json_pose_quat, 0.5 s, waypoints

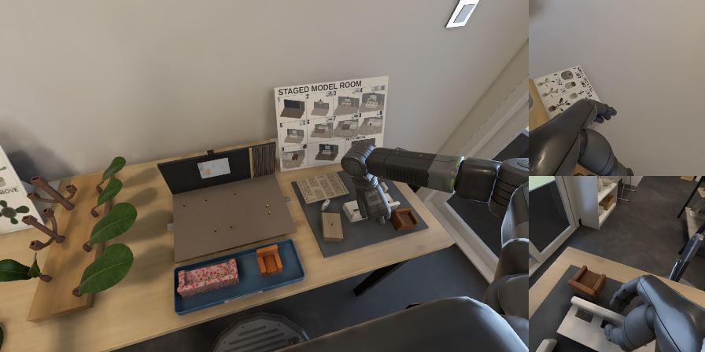R 349 -454 40, 24 -42 -87, -97 -1 -26, 27, tips 15 26 124, 23 67 125, 6 68 125, -10 40 66, -21 39 60. L 248 484 378, 81 -57 13, -57 -82 -4, 96, tips 15 12 123, 21 -106 124, 4 -106 125, -13 -107 122, -28 -104 102. Base. Head -14 50. Camera 64 -19 664, 62 -16 -77, -25 -97 0
{"right": {"position": [0.349, -0.454, 0.040], "rotation": [0.062, 0.667, -0.701, 0.242], "gripper": 0.027, "thumb": [0.015, 0.026, 0.124], "index": [0.023, 0.067, 0.125], "middle": [0.006, 0.068, 0.125], "ring": [-0.010, 0.040, 0.066], "little": [-0.021, 0.039, 0.060]}, "left": {"position": [0.248, 0.484, 0.378], "rotation": [0.211, 0.627, -0.209, 0.720], "gripper": 0.096, "thumb": [0.015, 0.012, 0.123], "index": [0.021, -0.106, 0.124], "middle": [0.004, -0.106, 0.125], "ring": [-0.013, -0.107, 0.122], "little": [-0.028, -0.104, 0.102]}, "base": [0.000, 0.000, 0.000], "head": [-0.250, 0.879]}

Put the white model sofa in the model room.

{"right": {"position": [0.349, -0.453, 0.040], "gripper": 0.013, "thumb": [0.015, 0.032, 0.124], "index": [0.023, 0.060, 0.125], "middle": [0.006, 0.060, 0.125]}, "left": {"position": [0.248, 0.483, 0.378]}}
